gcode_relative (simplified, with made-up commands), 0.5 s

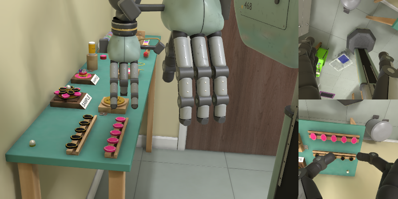R 428 -87 169, 0 -2 -100, 15 99 -2, 41, tips 0 -35 134, 23 103 129, 0 23 131, -23 103 129. L 404 270 311, 0 0 -100, 0 -100 0, 126, tips 0 76 145, 23 -74 147, 0 -74 147, -23 -74 147. Base. Camera 570 704 488, -24 -89 -39, -97 24 4

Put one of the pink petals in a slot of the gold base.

T1 G91 G1 X17.0 Y7.7 Z-62.0 A-0.6 B-0.2 C-5.2 S28.5
T1 M100 (thumb) 0.0 8.6 1.1
T1 M100 (middle) 0.0 -1.0 0.6
